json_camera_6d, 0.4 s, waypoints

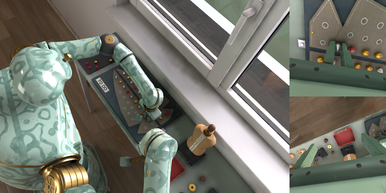R 19 228 740, -8 49 87, -44 -80 42, 110. L 16 103 1135, -8 49 87, -59 -73 35, 15. Base. Camera 1847, 7 -49 -87
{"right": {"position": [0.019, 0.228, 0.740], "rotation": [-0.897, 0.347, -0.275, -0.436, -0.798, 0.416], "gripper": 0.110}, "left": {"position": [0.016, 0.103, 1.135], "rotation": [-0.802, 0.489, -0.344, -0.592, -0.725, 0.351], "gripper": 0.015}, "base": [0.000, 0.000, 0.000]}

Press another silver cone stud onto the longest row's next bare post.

{"right": {"position": [0.018, 0.228, 0.740], "rotation": [-0.897, 0.347, -0.275, -0.436, -0.798, 0.416], "gripper": 0.110}, "left": {"position": [0.017, 0.100, 1.132], "rotation": [-0.805, 0.489, -0.337, -0.589, -0.729, 0.349], "gripper": 0.025}, "base": [0.000, 0.000, 0.001]}
